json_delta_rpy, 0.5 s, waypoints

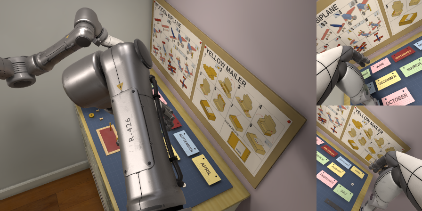R 534 -179 399, 0 0 -100, 100 0 0, 104, tips 9 -10 133, 25 112 135, 7 113 135, -11 113 131. L 675 273 249, -2 -10 -99, -100 3 2, 104, tips 9 10 133, 26 -112 135, 6 -113 135, -11 -43 71. Base. Camera 341 -515 868, 41 58 -70, 86 -51 7

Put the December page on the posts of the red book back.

{"right": {"position": {"x": -0.8, "y": -1.4, "z": 0.2}, "rotation": {"roll": 0.1, "pitch": -0.1, "yaw": 0.0}}, "left": {"position": {"x": 19.1, "y": -114.4, "z": -118.2}, "rotation": {"roll": 5.8, "pitch": -1.2, "yaw": -6.6}, "thumb": {"thumb_x": 0.0, "thumb_y": -0.2, "thumb_z": 0.1}, "middle": {"middle_x": 0.0, "middle_y": 0.1, "middle_z": 0.0}, "ring": {"ring_x": 0.2, "ring_y": 0.0, "ring_z": 0.1}}}
